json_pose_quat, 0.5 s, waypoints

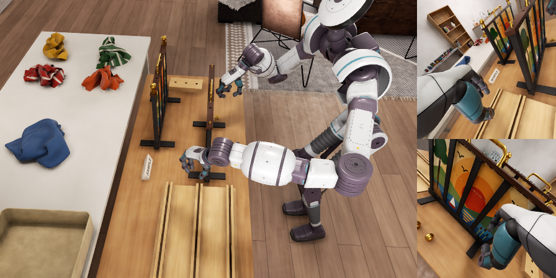R 538 -162 214, -1 1 -100, 99 14 -1, 22, tips 24 29 133, 25 88 135, 9 54 93. L 759 383 254, 5 -6 -100, -68 73 -8, 40, tips 21 -28 153, 30 -88 155, 6 -89 155. Base. Camera 884 1495 1453, -11 -73 -67, -99 11 4
{"right": {"position": [0.538, -0.162, 0.214], "rotation": [0.007, -0.657, -0.754, -0.001], "gripper": 0.022, "thumb": [0.024, 0.029, 0.133], "index": [0.025, 0.088, 0.135], "middle": [0.009, 0.054, 0.093]}, "left": {"position": [0.759, 0.383, 0.254], "rotation": [0.015, -0.364, 0.930, -0.037], "gripper": 0.040, "thumb": [0.021, -0.028, 0.153], "index": [0.030, -0.088, 0.155], "middle": [0.006, -0.089, 0.155]}, "base": [0.000, 0.000, 0.000]}

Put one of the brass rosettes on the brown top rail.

{"right": {"position": [0.532, -0.227, 0.104], "rotation": [0.003, -0.852, -0.524, 0.001], "index": [0.025, 0.087, 0.135]}, "left": {"gripper": 0.039}}
